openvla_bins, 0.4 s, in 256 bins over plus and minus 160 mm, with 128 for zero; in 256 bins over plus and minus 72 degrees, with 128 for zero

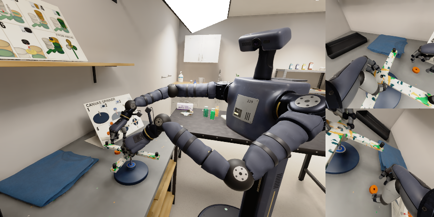R -253 195 873, -2 97 25, -67 18 -72, 33, tips 15 14 124, 15 80 125, 6 43 74, -10 40 66, -21 39 59. L -149 195 702, -26 70 66, 88 -12 47, 23, tips 16 -20 124, 16 -71 125, 6 -45 62, -10 -42 56, -22 -41 51. Camera 512, 2 -96 -28

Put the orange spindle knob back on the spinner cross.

125 132 133 129 123 127 88 128 128 128 128 128 128 128 128 128 128 128 128 128 128 128 128 128 128 128 128 128 20 128 127 128 128 129 127 128 128 128 128 128 128 128 128 128
